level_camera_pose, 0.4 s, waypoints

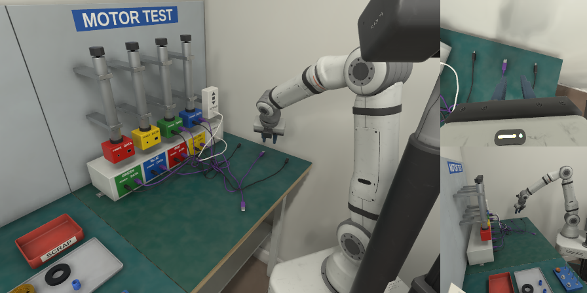R 196 500 941, 15 86 48, 95 1 -31, 30. Base. Camera 616, 0 49 87, 100 0 0
R549625485515586548595501469030 B500500500

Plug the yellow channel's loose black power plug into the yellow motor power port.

R570640488521587545590500457030
